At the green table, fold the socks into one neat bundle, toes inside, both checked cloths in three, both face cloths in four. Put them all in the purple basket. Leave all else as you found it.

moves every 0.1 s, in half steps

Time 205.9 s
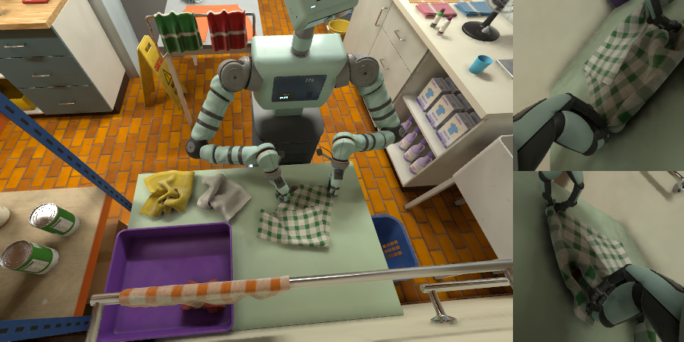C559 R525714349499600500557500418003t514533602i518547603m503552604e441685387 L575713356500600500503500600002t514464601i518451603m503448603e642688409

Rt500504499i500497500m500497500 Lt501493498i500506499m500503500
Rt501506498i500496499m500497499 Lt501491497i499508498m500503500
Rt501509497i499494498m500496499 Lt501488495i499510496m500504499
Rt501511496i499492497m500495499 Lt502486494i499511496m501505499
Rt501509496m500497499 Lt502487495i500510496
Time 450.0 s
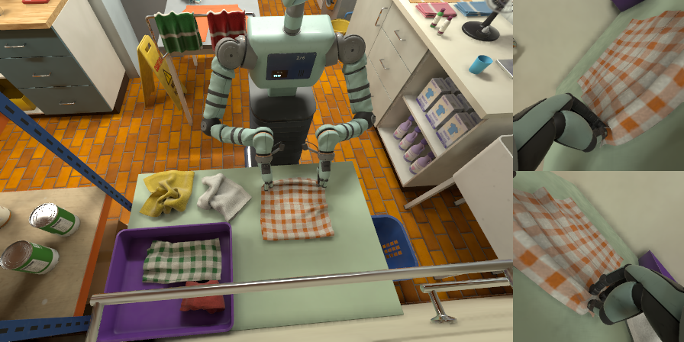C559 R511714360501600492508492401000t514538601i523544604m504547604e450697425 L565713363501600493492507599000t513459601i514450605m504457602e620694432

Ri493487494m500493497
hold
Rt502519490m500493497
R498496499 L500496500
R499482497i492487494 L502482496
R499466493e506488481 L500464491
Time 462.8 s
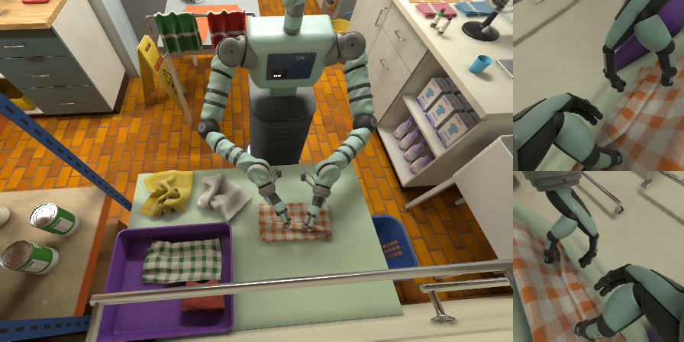C559 R524708322522590461543455421052t512507605i518571606m503571605e451682408 L547709319485590459531544584052t513493604i518429605m504429605e609677412

R502498481 L502498486e494486489
R502498475 L504498482e490486487
R504498471 L501498478e486484487
R505496469 L502498477e482484486
R500496470 L503496477e482484486
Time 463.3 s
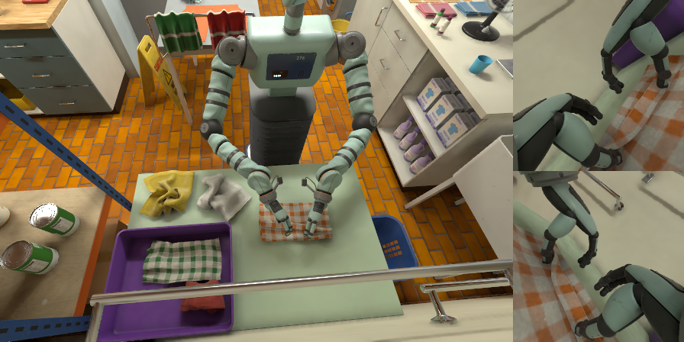C559 R525708314522590461543456421052t512507605i518571606m503571605e455678404 L547709313485590459531544584052t513493604i518429605m504429605e606673408

R501498472 L503496477e482482486
R503496473 L501496478499498502500e482482486
R502496475 L502496481e482484487
R502494477 L502494481e482482487
R501490478 L502488481e482480487
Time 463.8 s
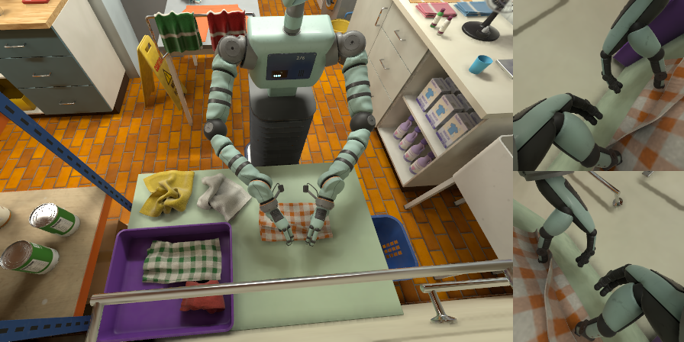C559 R525708306522590461543456421052t512507605i518571606m503571605e460672399 L547708306485590459530544585052t513493604i518429605m504429605e602668405

R501488478 L502488481
R503488479 L502488481
R503488479 L504488482
R502490481 L503490484
R501492483 L500490485
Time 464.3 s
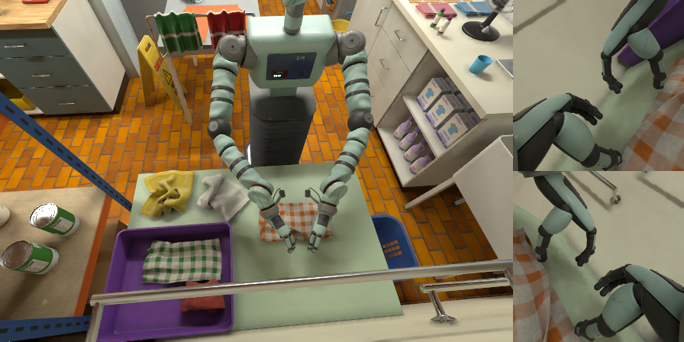C559 R526705300522590461543456421052t512507605i518571606m503571605e465667395 L548705301485590459530544585052t513493604i518429605m504429605e597663402

R503492484 L502492486
R503492484 L504492486
R501490487 L502490490
R499488493 L501488494
R499486497 L501484498
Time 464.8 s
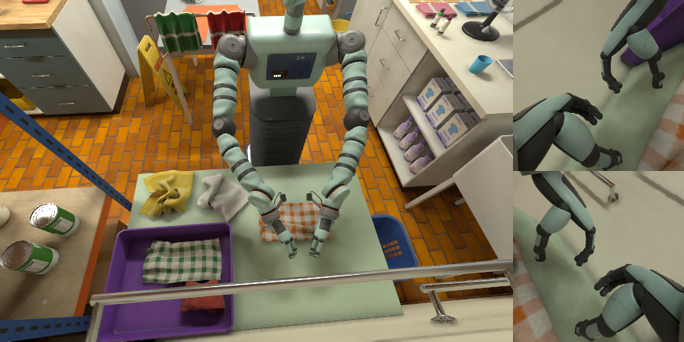C559 R526703295522590461543456421052t512507605i518571606m503571605e470662393 L548703297485590459530544585052t513493604i518429605m504429605e591658400

R498480499 L501482503
R497476501 L503478503
R497476503 L505474502
R497484503 L503482503
hold
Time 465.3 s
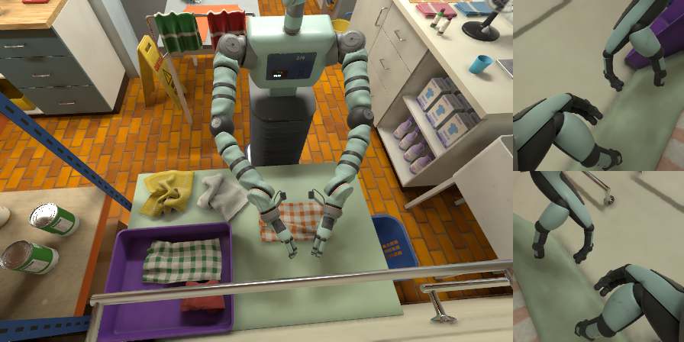C559 R525698295522590461543455421052t512507605i518571606m503571605e468660392 L549698296485590459530544585052t513493604i518429605m504429605e594657399

hold
hold
hold
R511494514504506502500 L524494511505496498500
R522490525504514502500 L547490518511492496500
R527490527504516502500 L550488525512490497500
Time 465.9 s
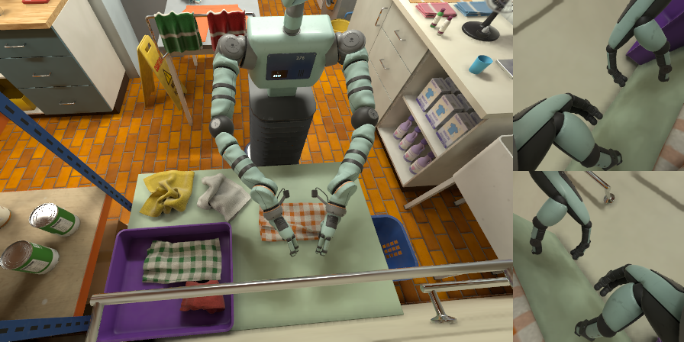C559 R527697297519590462539457418052t513507605i518571606m503571605e468662393 L554697298488592462528540587052t513493604i518429605m504429605e600657400

R525492527504516502500 L548486526512490499500
R524494524504516502500e514510502 L546490525512490497500
R525496522504516502500 L543492526512490497500
R527498523504516502500 L540494529512490497500e540490509
R527496523504514502500 L537496530512490497500t500502500i500498500m500498500
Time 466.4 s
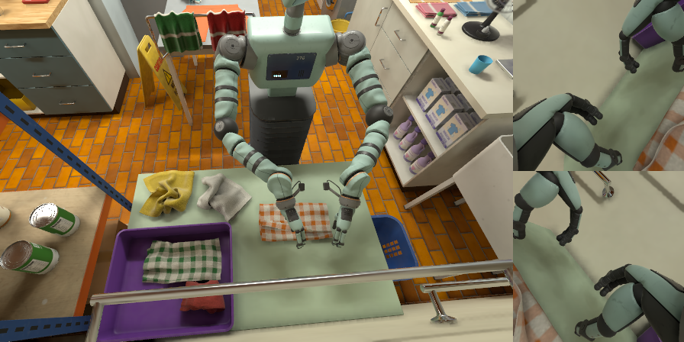C559 R534696303512592463526461412052t513507605i518571606m503571605e472666394 L567695305494596471520529594052t513493604i518429605m504429605e613656402

R531498525502508501500 L536496533512492497500
R534504526 L536498538512492499500t500502500i500498500m500498500
R537506525 L535498544512492499500t500503500i500497500m500497500
R540508524 L534500548512494499500
R536512523 L531498549513494499500t500505500i500496500m500495500
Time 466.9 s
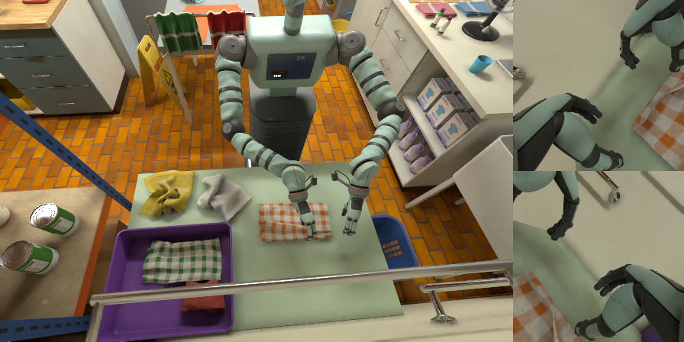C559 R544697310510592463523462410052t513507605i518571606m503571605e478669396 L577695316497598481513519597059t513496605i518425605m504425605e625656407

R533514519 L525500546513492499500t500503500m500497500
R526512516 L517500540512492499500t500505500i500495500m500495500
R515514511 L511498533512492499500t500503500i500497500m500497500
R508518506 L503500528510496498500t500505500i500495500m500495500
R501520503 L498502523507500499500t500503500i500497500m500497500
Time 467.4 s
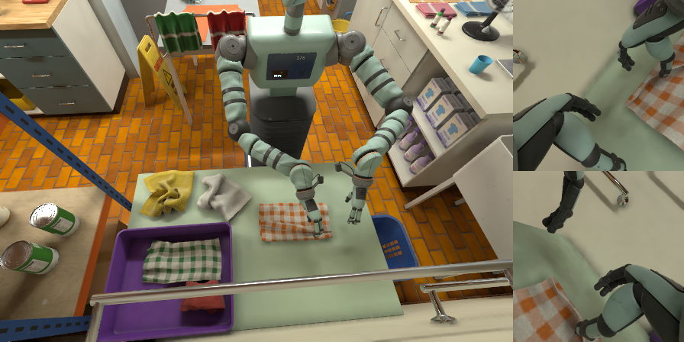C559 R550701313510592463523462410052t513507605i518571606m503571605e483671397 L582695326499600490506510599069t512502605i518420606m503420605e632655411

R497524501 L497502521506500501500t500505500i500495500m500495500
R497526501 L499502517504500500500t500503500i500497500m500497500
R500520500 L499502513504500500500t500505499i500496499m500495500
R500514500 L498502510504500500500m500496500
R495506498 L498500505503500499500
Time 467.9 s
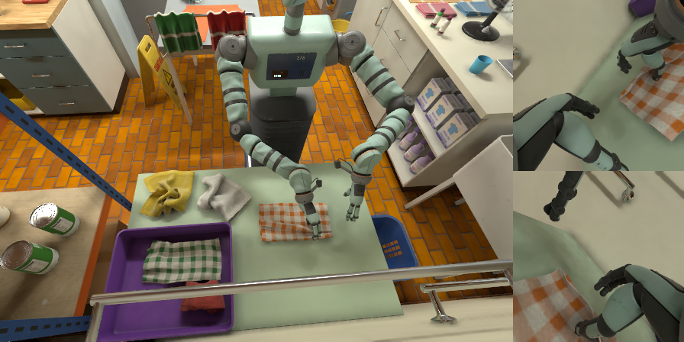C559 R551708312510592463523462410052t513507605i518571606m503571605e485672398 L582696330499600496506504600081t512509604i518414605m503413606e633655412

R488500497
R481498494e488492492
R474498490
R469498491
R466498492
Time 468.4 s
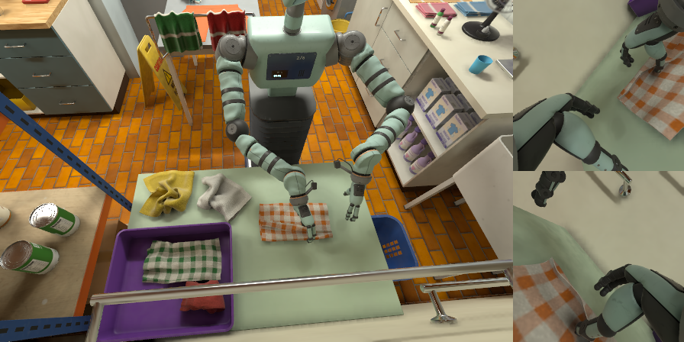C559 R545708310510592463523462410052t513507605i518571606m503571605e480672397 L582696330500600496506504600081t512510603i518415606m503411606e633654412

R466498492
R466500494
R466498494
R469498497
R466500498
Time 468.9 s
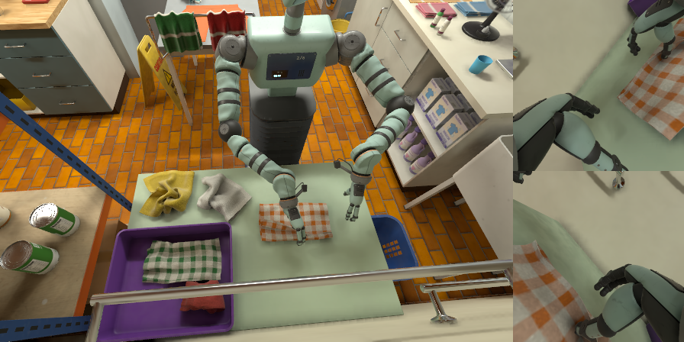C559 R536708308510592463523462411052t513507605i518571606m503571605e473672397 L582696330500600496506504600081t512510603i518415606m503411606e633654412

R467498496
R465498495
R464500497
R466500498
R466498498
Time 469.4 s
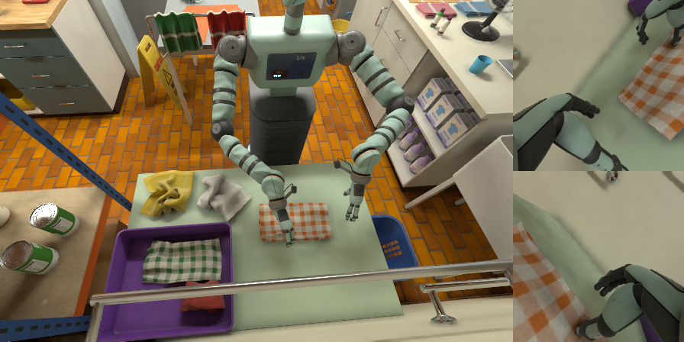C559 R526708306510592463523462410052t513507605i518571606m503571605e466673398 L582696330500600496506504600081t512510603i518415606m503411605e633654412

R469498497
R467498496e477490497
R467498496
R467498496
R469500497
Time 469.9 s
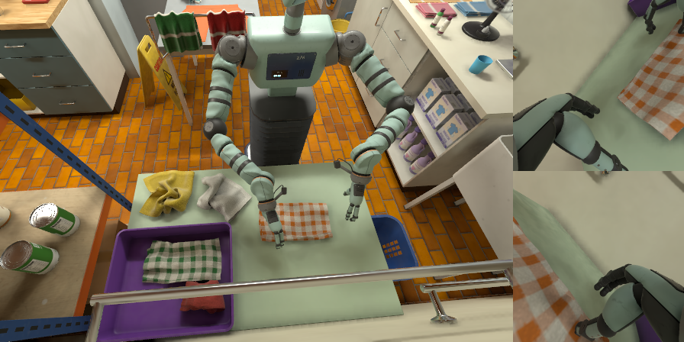C559 R517708305510592463523462411052t513507605i518571606m503571605e459671398 L582696330500600496506504600081t512510603i518415606m503411606e633654412

R471498496
R471498496
R471498496
R472496494
R473494492
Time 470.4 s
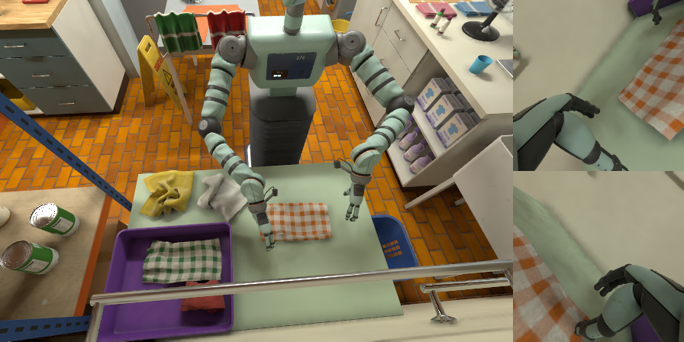C559 R509708303510592463523462410052t513507605i518571606m503571605e454670399 L582696330500600496506504600081t512510603i518415606m503411606e633654412

R474492490
R474492490
R481492494
R488490497
R493486501
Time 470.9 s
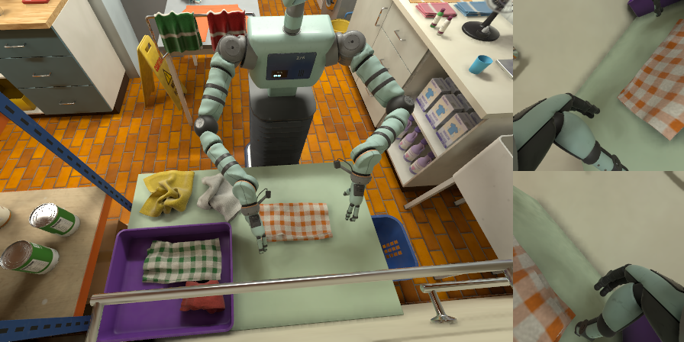C559 R503706301510592463523462410052t513507605i518571606m503571605e452667399 L582696330500600496506504600081t512510603i518415606m503411605e633654412

R498482505
R500478511
R500474515
R498470519
R497468521
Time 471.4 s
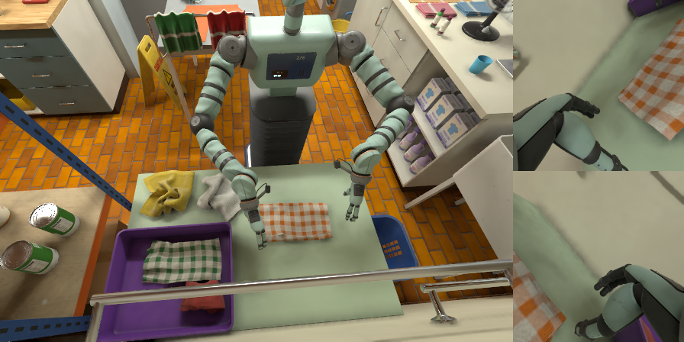C559 R503700303510592463523462410052t513507605i518571606m503571605e448666399 L582696330500600496506504600081t512510603i518415606m503411606e633654412

R498480514
hold
hold
B499500500
B491498500
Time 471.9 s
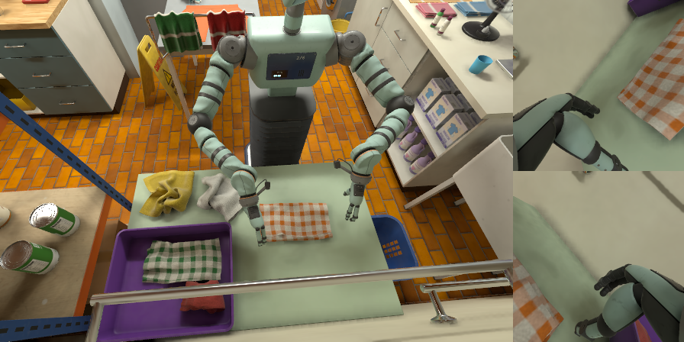C559 R503697305510593463523462410052t513507605i518571606m503571605e446666400 L582696330500600496506504600081t512510603i518415606m503411605e633654412

B476495500
B462493500
B455492500
B456492500
B464494500
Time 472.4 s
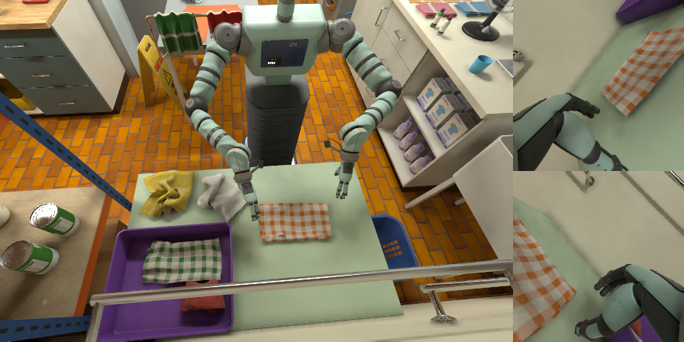C559 R497696328510592463523461411052t513507605i518571606m503571605e441666419 L576695353500600496506504600081t512510603i518415606m503411605e628654431

R503508493502500501500 B479496500
R503506493
hold
hold
R500496504
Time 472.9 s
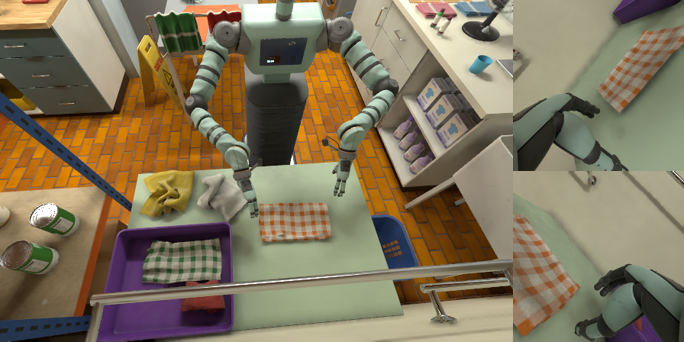C559 R496698329510593464523462410052t513507605i518571606m503571605e440666424 L576696354500600496506504600081t512510603i518415606m503411605e626654436

L499494508
hold
hold
hold
hold
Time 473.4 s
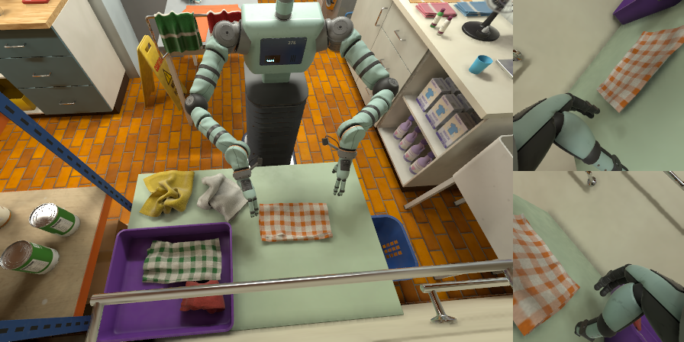C559 R496697329510593464523462410052t513507605i518571606m503571605e440666424 L575696355500600496506504600081t512510603i518415606m503411605e626654436

hold
R508500508506502501500t500498500i500502500m500502500 L493502495500498500500
R515504511512504503500t500496500i500504500m500504500 L486506487503496499500
R516506514514506502500m500504500 L484506486503496499500
R516504514514506502500t500497500i500503500m500503500 L486506487502496501500
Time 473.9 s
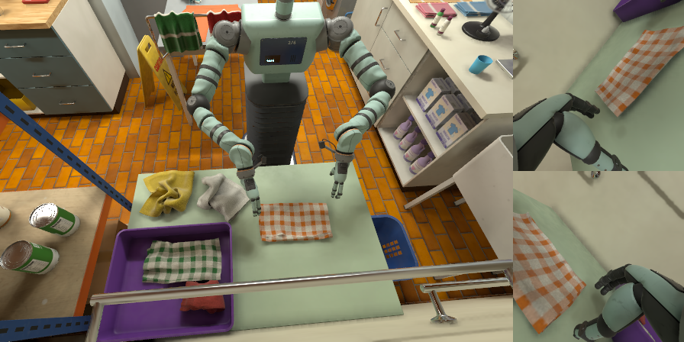C559 R499698332508596472520471407059t512504605i518575606m503575605e442665423 L573698352500600498504502600081t512510603i518415606m503411605e622655434

R516504514514506504500t500496500i500503500m500503500 L486506487502496501500
R516504514514506504500t500496500i500504500m500504500 L484506486503496499500
R516504514514506502500t500496500i500504500m500504500 L484506486503494499500
R518504514514506502500t500497500i500504500m500504500 L485506485502494501500
R518504514514506504500t500497500i500503500m500504500 L485504485502496501500
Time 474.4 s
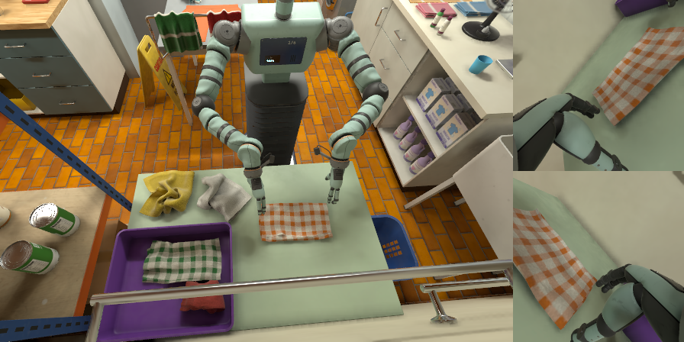C559 R504700336504599484516484403070t512498605i518581606m503580606e448664421 L568700348500600501499499600081t512510603i518415606m503411605e615655430

R516504514514506504500t500496500i500503500m500504500 L486506487502496501500
R516504514514506502500t500496500i500503500m500503500 L486506487503496499500
R516504514514506502500t500496500i500503500m500503500 L484506486501496498500
R516506514514504504500i500503500m500503500 L484506486500496500500
R518504514512504503500t501497499i500503499m500504499 L487506485502494501500
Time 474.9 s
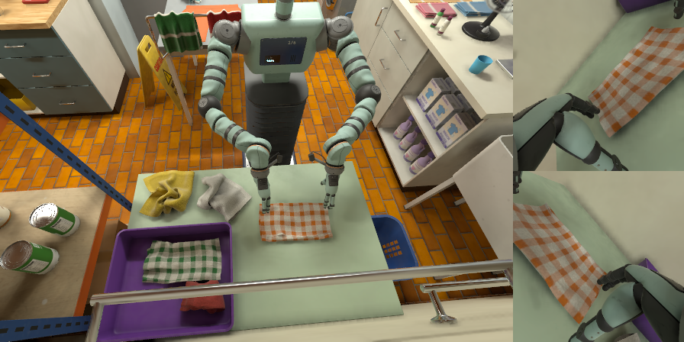C559 R508702339501600498511498401080t512493604i518586605m503585606e454662419 L564702343500600504495496600081t512510603i518415606m503411605e607655427

R516504514513506501500i499503499m500504500 L487506485503494499500
R514504513513506501500t500497499 L485504489
R509502509508504501500i500503499 L490502493500498500500
Rt500499500
hold
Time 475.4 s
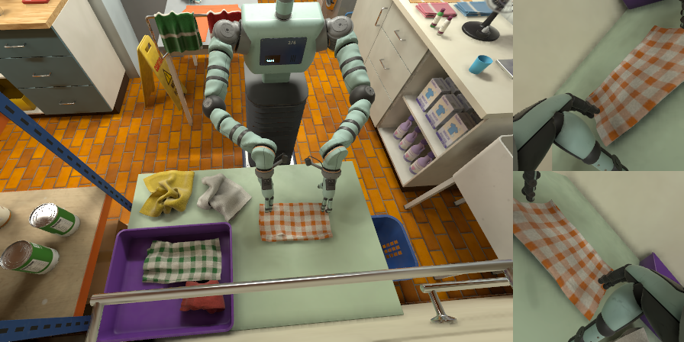C559 R511703341500600505507505400081t513490603i518588605m503589606e459661418 L562703341500600505492495600081t512510603i518415606m503411605e600654425

hold
R499512502 L501512503
R499524502 L501524503
R501526503 L499526502
R501522503 L499524502
